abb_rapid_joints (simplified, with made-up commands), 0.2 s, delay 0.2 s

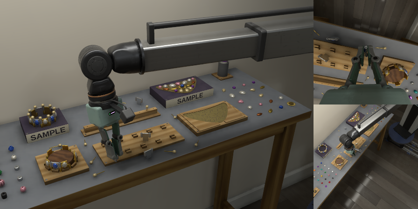R joints -1 89 267 270 10 -95 64, 1024 54 913, -10 16 -98, 89 46 -1, 8. Torso joints 662. Base. Camera 1119 754 1447, -24 -83 -50, -96 28 0
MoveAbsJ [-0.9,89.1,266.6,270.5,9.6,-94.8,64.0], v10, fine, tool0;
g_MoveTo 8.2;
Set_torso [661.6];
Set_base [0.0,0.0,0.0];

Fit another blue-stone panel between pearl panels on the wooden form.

MoveAbsJ [0.0,89.5,275.8,279.5,10.5,-87.3,98.2], v200, fine, tool0;
g_MoveTo 6.1;
